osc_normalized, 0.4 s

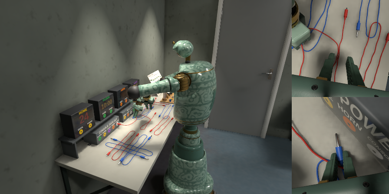R 531 20 15, 20 38 -90, 88 -48 -1, 13. L 370 37 138, 0 -38 -93, -100 1 0, 26. Base. Camera -156 1330 753, 37 -86 -34, -92 -39 -2

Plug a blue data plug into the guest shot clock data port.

[-0.003, -0.008, 0.016, 0.000, 0.000, 0.000, 1.00, 0.000, 0.000, 0.000, 0.000, 0.000, 0.000, 0.52, 0.000, 0.000, 0.000]
